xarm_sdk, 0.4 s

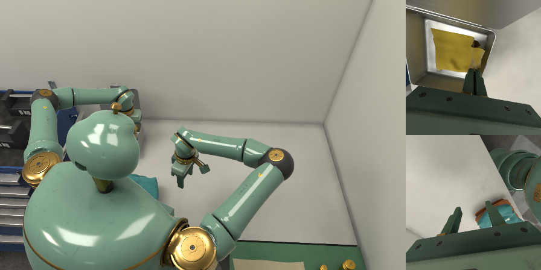R 355 -31 202, -2 5 -100, -100 -3 1, 55. L 517 352 104, 0 1 -100, 43 -90 -1, 3. Base. Camera -177 -402 1131, 59 33 -74, 48 -88 -1
right.set_servo_cartesian([355.3, -31.4, 201.7, 179.2, 2.8, -88.2])
right.set_gripper_position(423)
left.set_servo_cartesian([516.6, 352.1, 104.4, -179.7, -0.1, 25.7])
left.set_gripper_position(20)
base.move(0.0, 0.0, 0.0)

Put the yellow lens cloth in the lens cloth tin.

right.set_servo_cartesian([355.2, -31.5, 201.7, 179.2, 2.8, -88.2])
left.set_servo_cartesian([513.5, 360.5, 102.7, -180.2, 0.3, 26.2])
left.set_gripper_position(0)
base.move(-0.1, 0.1, 0.0)
